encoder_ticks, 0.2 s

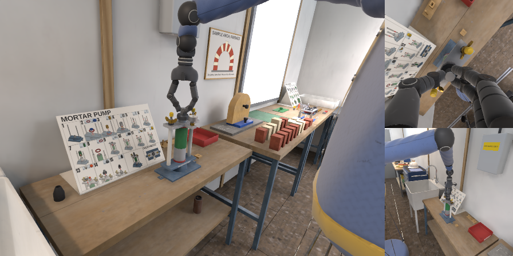R joints 114 39 -127 106 -66 11 -60, 752 -275 303, 0 -3 -100, -83 -56 2, 11, tips 0 -18 176, 15 15 177, -15 15 177. Torso joints 810. Base. Camera 149 401 528, 59 -74 -33, -76 -65 9
3342,2490,599,3257,1300,2169,1361,11,0,-18,176,15,15,177,-15,15,177,810,0,0,2048

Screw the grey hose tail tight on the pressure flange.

3329,2502,622,3257,1283,2157,1621,0,0,-2,169,15,3,173,-15,2,172,809,0,0,2048
